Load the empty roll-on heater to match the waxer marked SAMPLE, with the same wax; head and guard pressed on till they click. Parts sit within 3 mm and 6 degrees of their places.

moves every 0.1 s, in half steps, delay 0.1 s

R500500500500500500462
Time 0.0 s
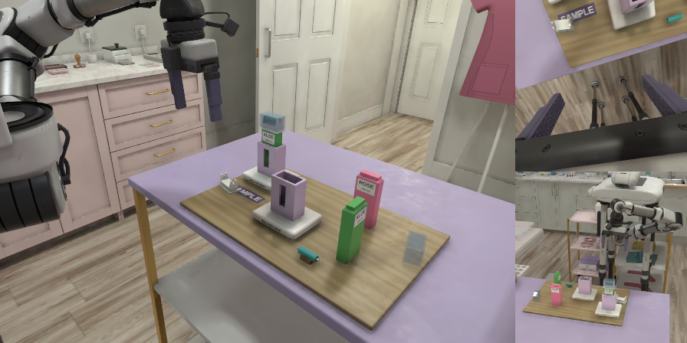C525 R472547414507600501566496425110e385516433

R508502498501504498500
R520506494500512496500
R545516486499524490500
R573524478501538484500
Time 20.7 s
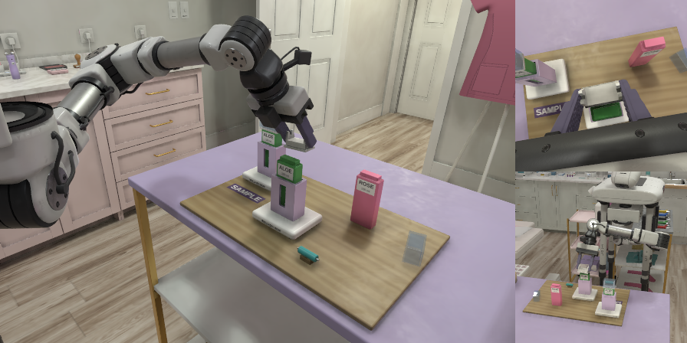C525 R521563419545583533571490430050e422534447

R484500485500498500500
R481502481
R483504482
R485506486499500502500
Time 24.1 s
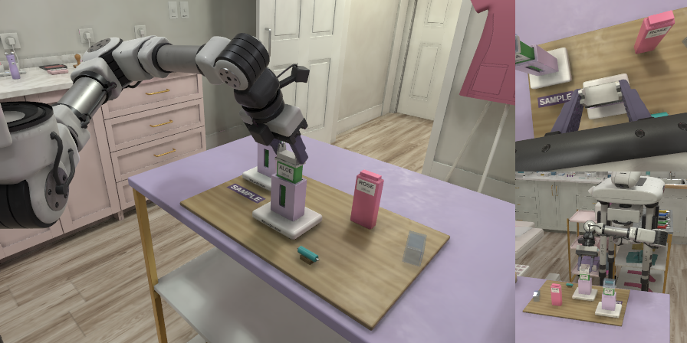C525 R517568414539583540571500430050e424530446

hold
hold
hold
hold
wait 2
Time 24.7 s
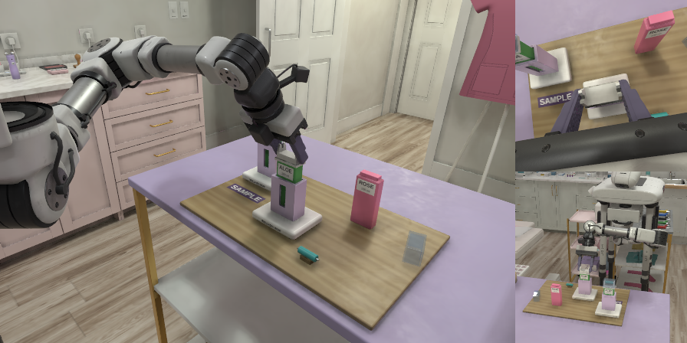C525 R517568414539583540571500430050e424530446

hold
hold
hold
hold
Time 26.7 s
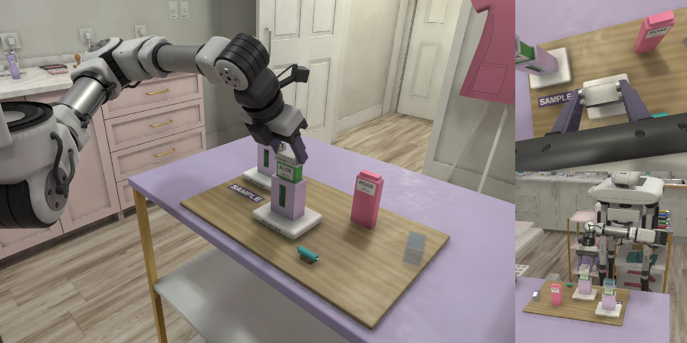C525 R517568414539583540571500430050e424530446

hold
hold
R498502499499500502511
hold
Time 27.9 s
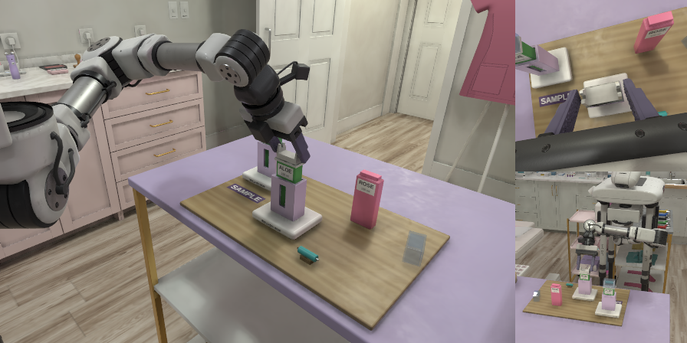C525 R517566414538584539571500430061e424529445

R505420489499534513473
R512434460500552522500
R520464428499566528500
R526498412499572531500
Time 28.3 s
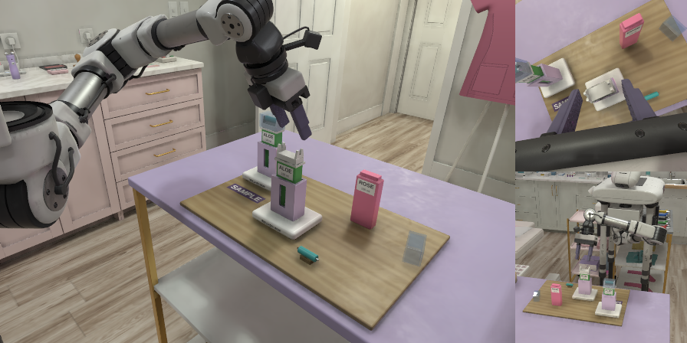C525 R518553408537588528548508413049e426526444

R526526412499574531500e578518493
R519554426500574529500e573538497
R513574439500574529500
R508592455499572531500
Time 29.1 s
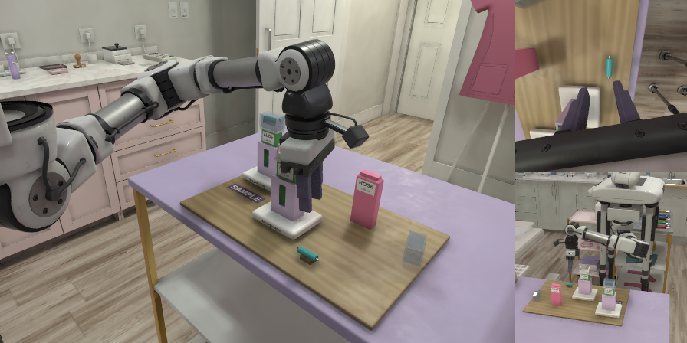C525 R523580384508600501444505417034e452540442

R500544488500532512500
R500522496498514506500
hold
R500500500500500500500
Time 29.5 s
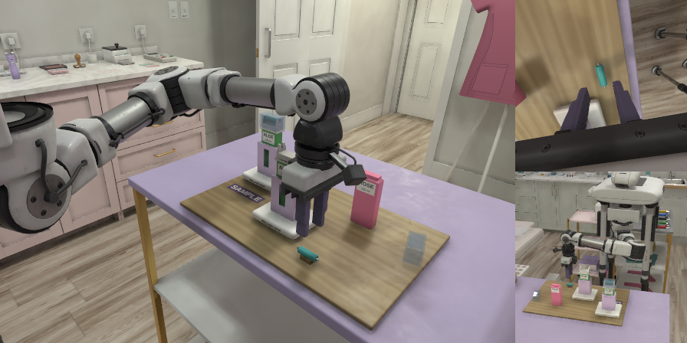C525 R523589382500600500428500430034e456542440

hold
R500502500
R500516500
R500532500500498500500
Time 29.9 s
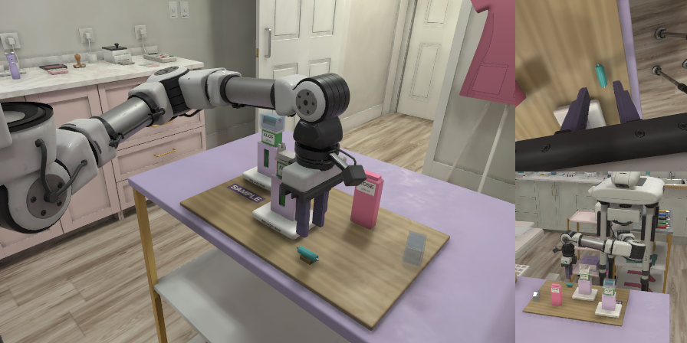C525 R523589382500600500428500430034e456543440

R500550500500496500500
R500560500
R498552499
R500534500500500500466
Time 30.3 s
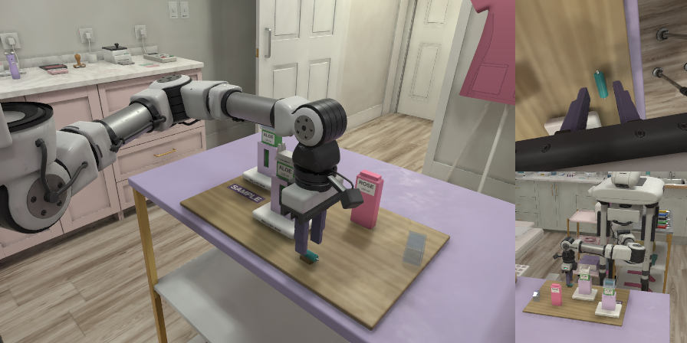C525 R523600381500600500429500429034e456547441

R499518502
R500508500
hold
hold
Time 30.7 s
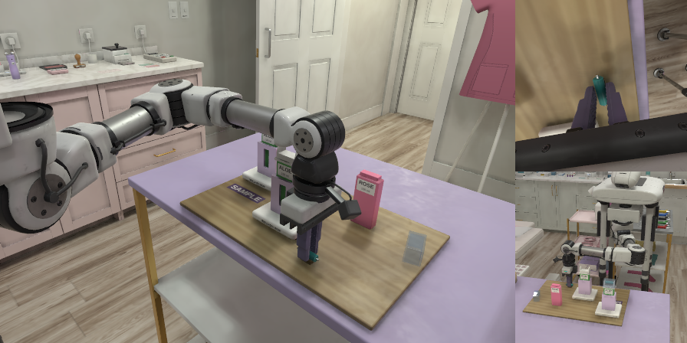C525 R523603381500600500429500429013e456549441

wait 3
R500488500
R499470502
R498442506499500497500
R498418511498500496500
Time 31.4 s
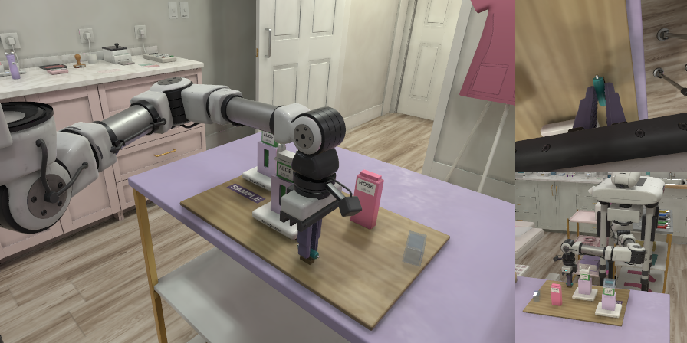C525 R523600382500600500429500429013e456548441

R496402517497500498500
R496398521495500497500
R495396523495500497500
R495394523496498495500e470436495
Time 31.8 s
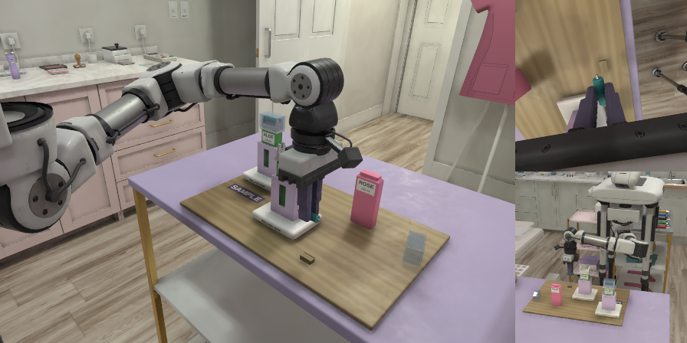C525 R522581385503600498429500429013e452539441

R494396527496498495500e467432493
R492402535496500495500
R485426557493500496500
R482454576493500496500
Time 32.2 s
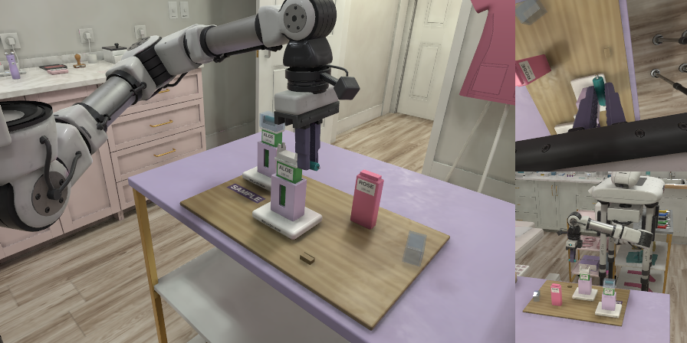C525 R521560391506600495430500429013e446528441

R480486587496500495500
R479508584498500496500e435502513
R484518566e445494508
R490512541499500497500
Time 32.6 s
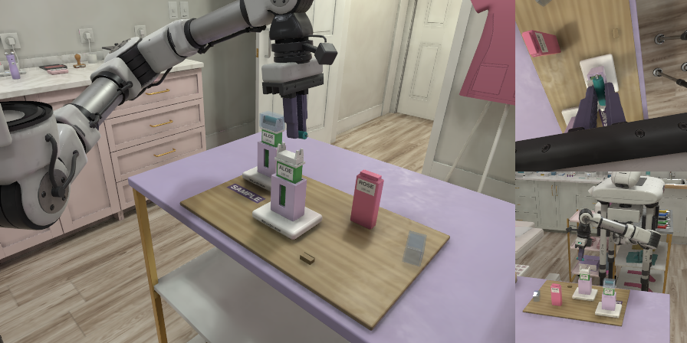C525 R517555407509599490430500429013e434529444

R495508518
R498504506500500500500
hold
hold
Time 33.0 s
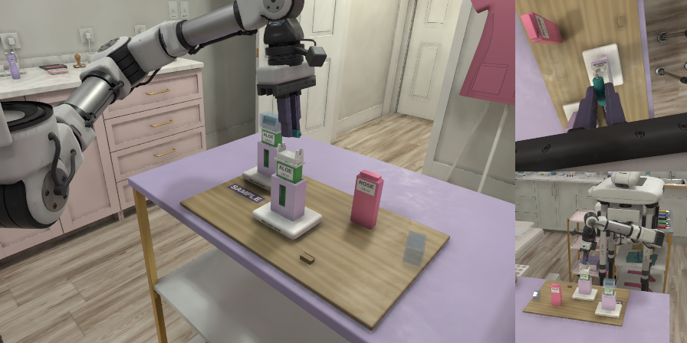C525 R516557413510599490430500429013e430530445

R501508498
R501516498
R501522498
R498520499
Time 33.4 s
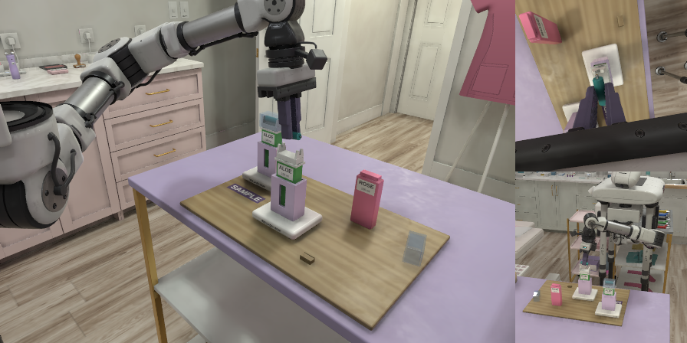C525 R516558413510599490430500429013e430530445

R500518500500498500500
R500512500
R499508502
R496504502501500503500
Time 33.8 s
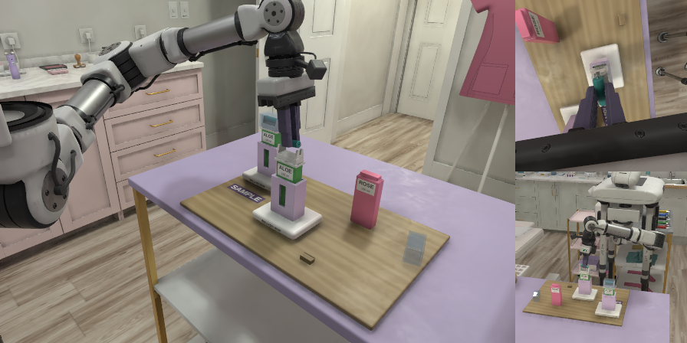C525 R516562412510599490430500428013e429532446

R496508502506500506500
R500510500511500512500
R501512498513500513500
R501510498513500513500
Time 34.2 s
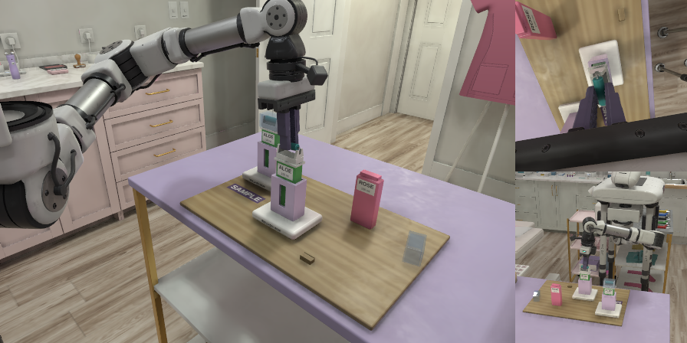C525 R515564413506600494430500428013e431530445

R500508500
R502506501
R500504500500500500500
hold
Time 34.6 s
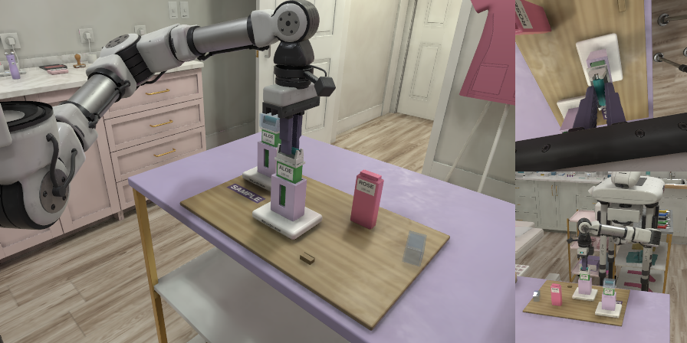C525 R516565413500600500430500428013e434528444

hold
R500500500
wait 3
R500500500500500500514
hold
hold
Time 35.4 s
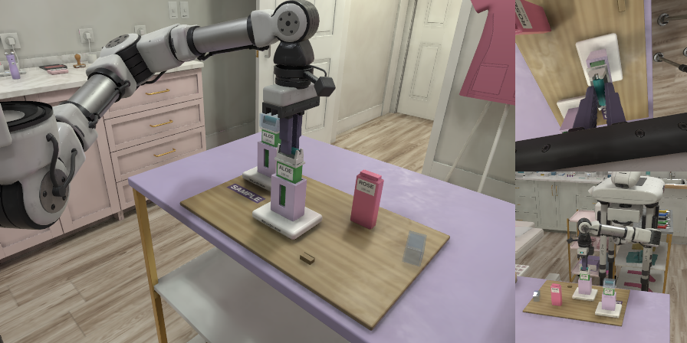C525 R515565413500600500430500428014e434528444

hold
hold
R500490500
R503476499
R516462489502484494500
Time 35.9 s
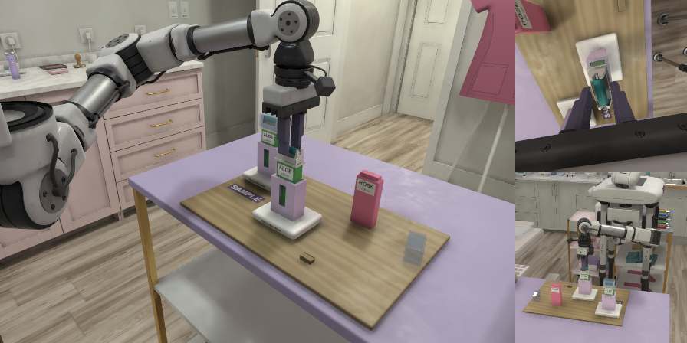C525 R515565413500600500430500428027e434527443

R536454478503462485527
R561466461503444476500
R583486449504436472500e547476478
R593510441505432470500e567498481
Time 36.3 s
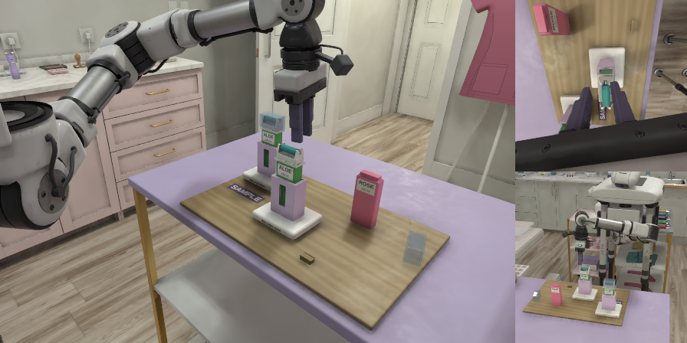C525 R523557408509600503450507414029e437521440

R592528442506430468500e579522484
R587544446504428467500e578524481
R582556450504430467500e578522474
R575566453506430468500e587532468
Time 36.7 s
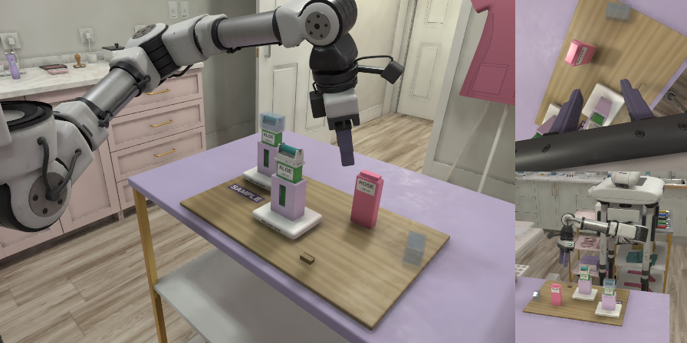C525 R541562397526595516500516401054e453523436

R571572456506430468500e589534462
R569576459504430467500
R566576459504430467500
R562574459505432470500
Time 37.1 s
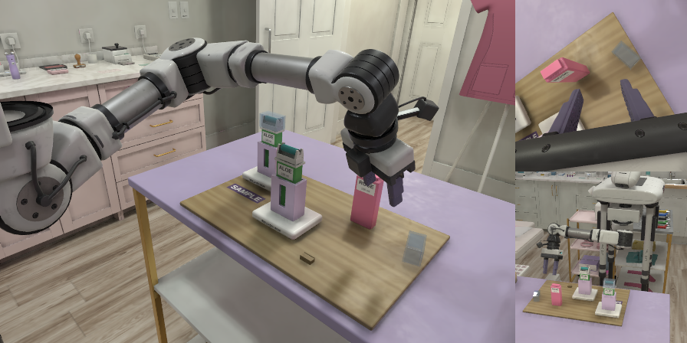C525 R557576387534588535552513416054e471528427

R558570461506438473500e585522424
R544554472504452479500e563516436
R529534481503468485500
R513518491
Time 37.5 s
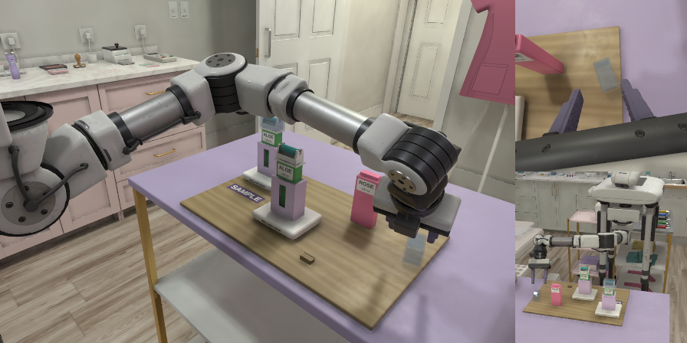C525 R568589379531580552584502446054e487533412

R505508496501496498500
hold
hold
R503506507500498500500
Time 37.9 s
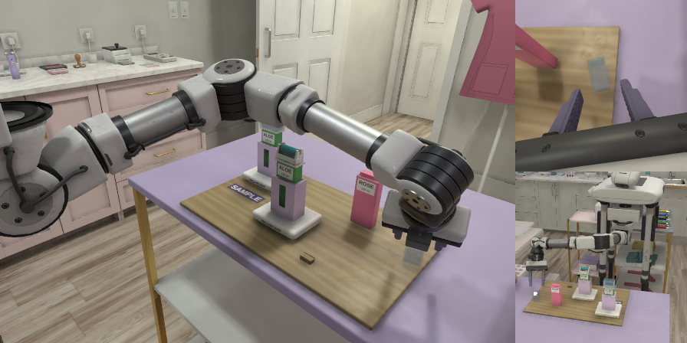C525 R570592378529579554588500452054e490534409

R505516515
R510530525500498500500
R513540532500496500500
R514540530
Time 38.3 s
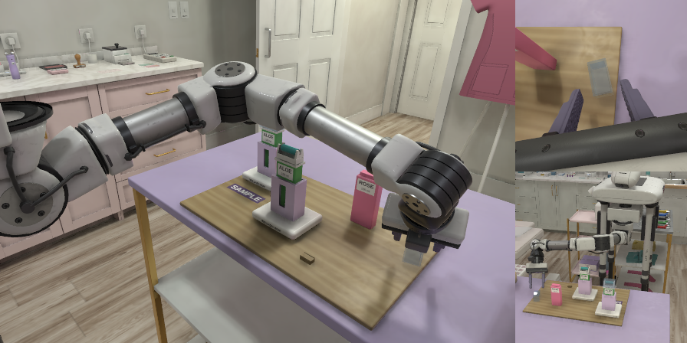C525 R571595381529579554588500453054e490536410

R513532525
R508522517
R504516512500500500460
R503512507500500500460
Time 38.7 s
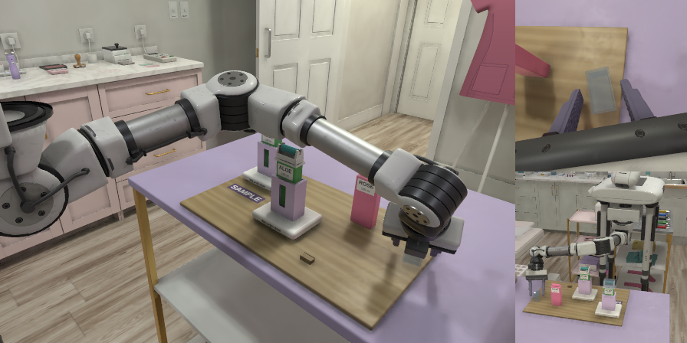C525 R574602386528579555589500455054e490540411

R502506504501500498460
R502502501
R500500500500500500460
R500500500500500500467
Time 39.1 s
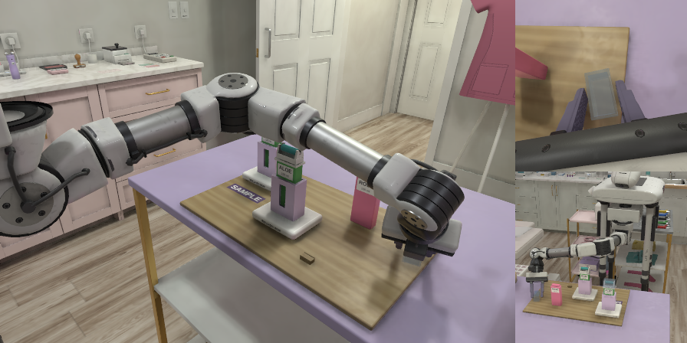C525 R574603387528578555589500455034e490541411

hold
hold
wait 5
R500486500
R500470500500502500500
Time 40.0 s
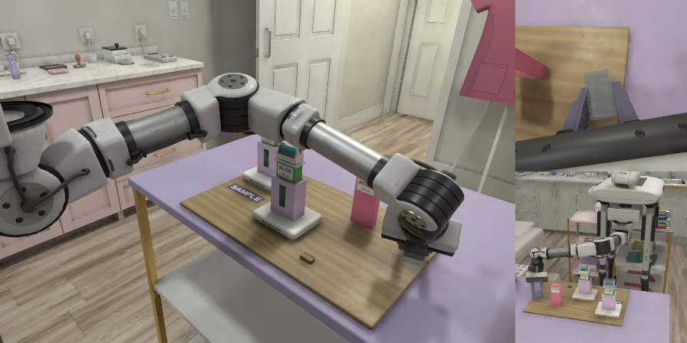C525 R574603387528578555589500455031e490541411

R501442498500512500500
R504420498498524499500
R507402497499538497500
R505396496501548498500
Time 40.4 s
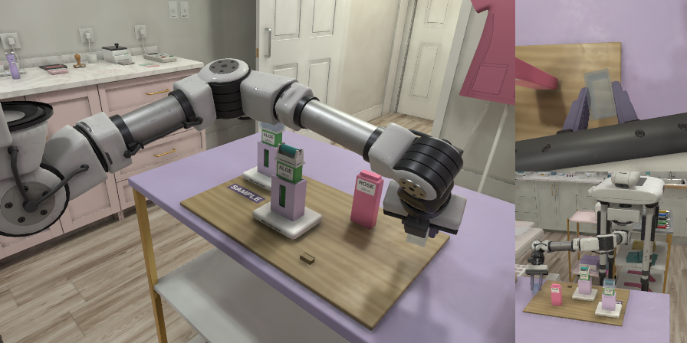C525 R575590387535579551583499444031e487535413

R502394497502556497500
R498396499500560496500e435482553
R484404511500566496500e424512570
R467418526500570496500e411524576
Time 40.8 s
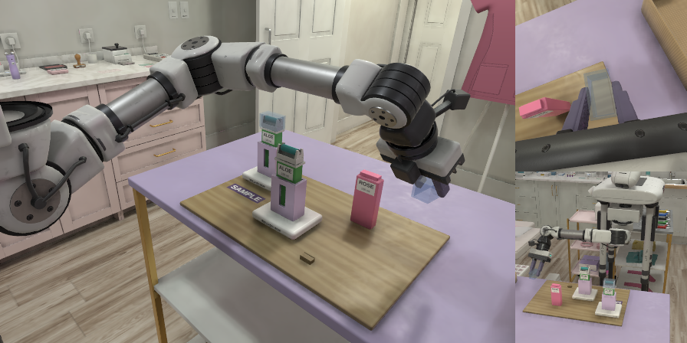C525 R575568386555577533553498416031e475526422

R447442542500570496500
R432464551499566497500
R421484556499562497500
R417496559499560497500
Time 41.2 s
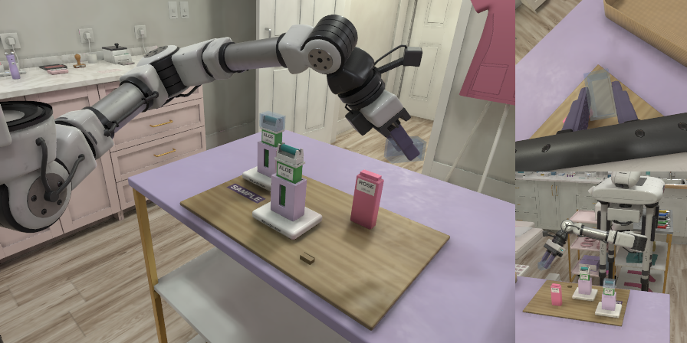C525 R563556395566575503507498400031e454533439

R417502559499558497500
R416502560499556497500
R414504559501556498500e429584518
R413504558501556498500
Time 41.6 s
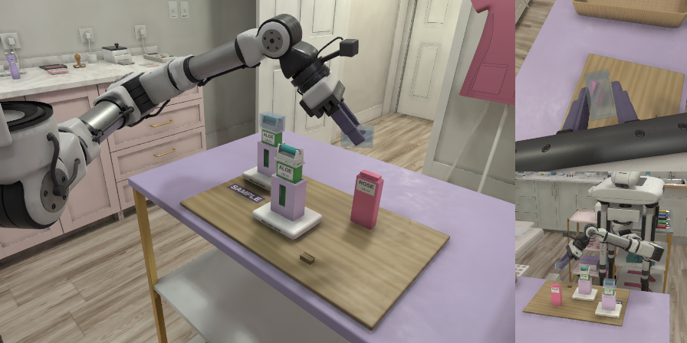C525 R545556407564573476466499406031e432547448

R417506556500554500500
R424506551500548500500
R445504538500536500500
R464504522499522502500
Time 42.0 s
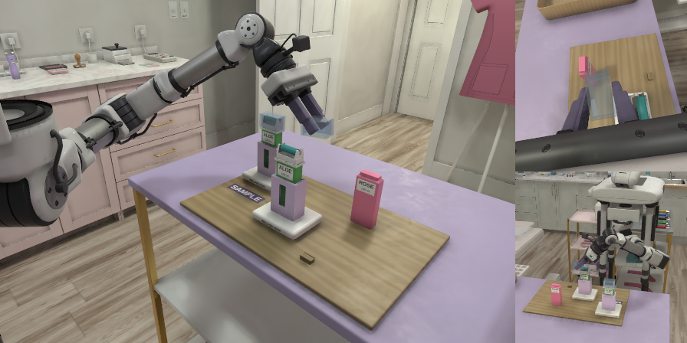C525 R529556419553572455435501424031e422560450

R482504510499512502500
R495504504499504502500
hold
R500502500
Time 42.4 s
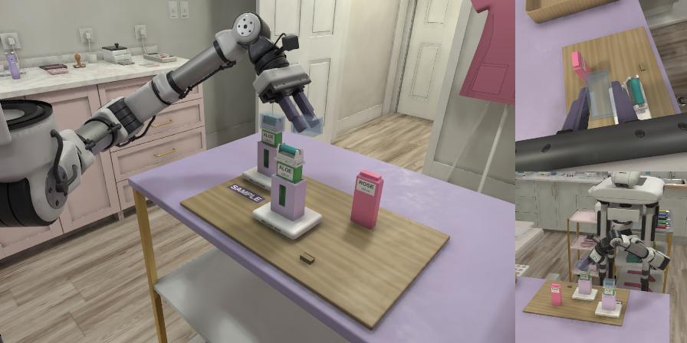C525 R526556421550572451429500429031e421562450

R498500499
R491500492
R483500482
R476500475
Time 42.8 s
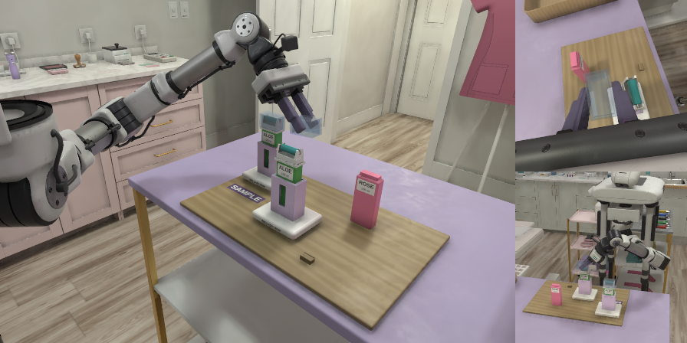C525 R524556420549572451430500429031e421562450

R472500470
R473502471
R477504476
R483504482
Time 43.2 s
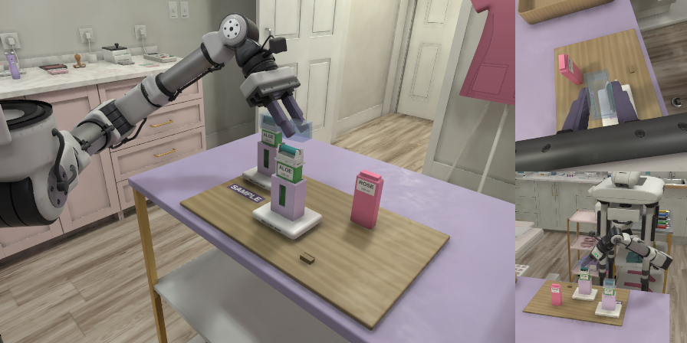C525 R519556414550572451430500429031e416564450

R488506490
R493506493
R498506496
R498508499
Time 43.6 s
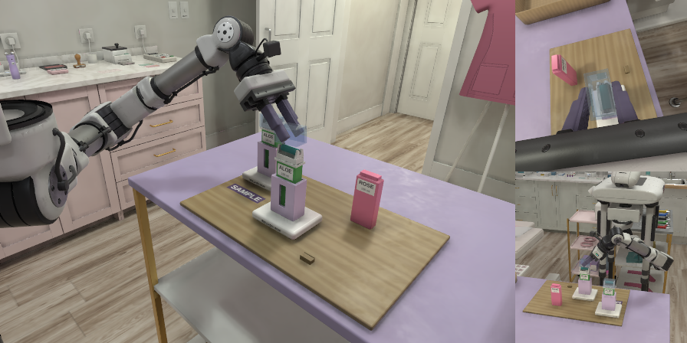C525 R517558412549572451430500429031e414565449

R500510500
R501508498
R504506498
R504506498502500501500
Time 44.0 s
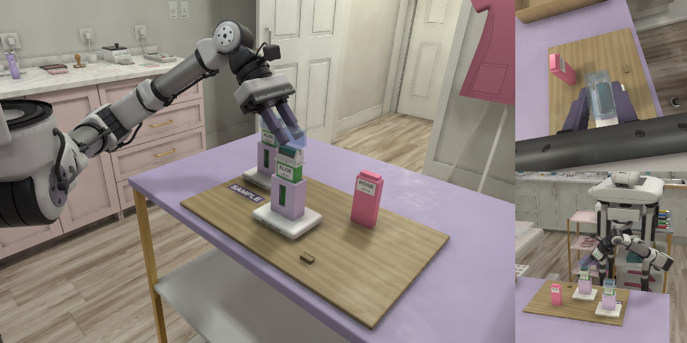C525 R517559412549572451430500429031e413566449

R501510498505500503500
R500516500509500508500
R500520500510500511500
R500522500508500510500
